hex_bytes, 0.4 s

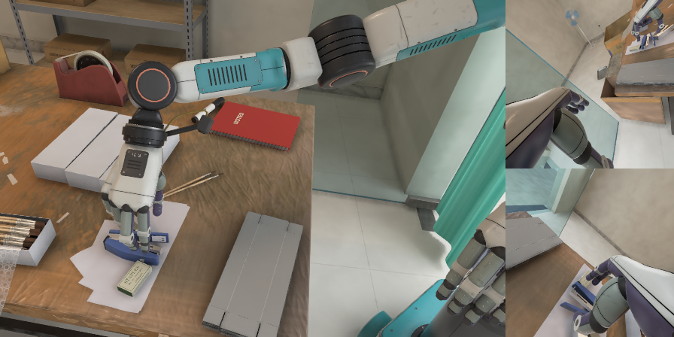R -132 466 398, 0 100 0, -15 0 -99, 60, tips 15 10 122, 24 85 123, 6 85 123, -9 31 78, -18 32 70. L 294 357 259, 0 100 0, 80 0 60, 93, tips 15 10 122, 21 -103 119, 4 -105 123, -13 -106 119, -28 -101 98. Camera 525, 5 64 77, 100 -8 0

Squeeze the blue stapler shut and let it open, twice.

8158309558008008005A8800800800800800800800800800800800800800800800800800800800800800000800800800800800800800800800800800800800800800
